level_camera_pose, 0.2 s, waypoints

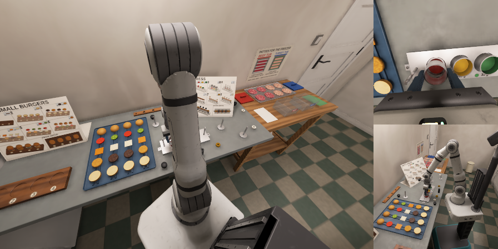R -83 623 456, 0 100 0, 94 0 34, 57. Base. Head -43 47. Camera 690, 0 73 68, 100 0 0
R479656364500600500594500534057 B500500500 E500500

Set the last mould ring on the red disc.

R479658364500600501594500534048
